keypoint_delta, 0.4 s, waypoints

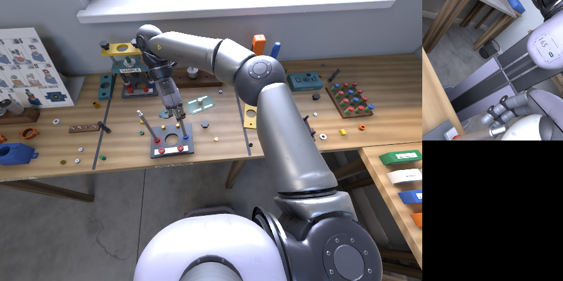R -105 431 321, -1 100 0, 36 0 -93, 23, tips 13 22 104, 20 57 105, 5 57 106, -8 34 55. Base. Head -6 63. Camera 616, 0 89 45, 100 0 0

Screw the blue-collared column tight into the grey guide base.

R499499500470499464534499536t500500500i500500500m500500500r500500499 B500500500 E500499
